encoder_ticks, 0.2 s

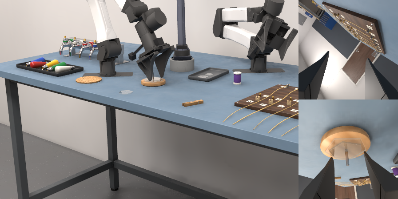R joints 48 -19 144 25 90 0, 229 -111 31, 33 38 -86, -75 67 0, 62. L joints -25 -83 167 26 64 17, 268 304 110, 95 -3 -30, -10 91 -41, 75. Camera 1998 -108 461, -96 -1 -28, -1 100 -3
2596,1831,3684,2333,3070,2047,62,1762,1106,3944,2341,2780,2238,75

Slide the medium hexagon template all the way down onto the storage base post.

2596,1831,3677,2343,3070,2047,62,1762,1106,3944,2341,2780,2238,75
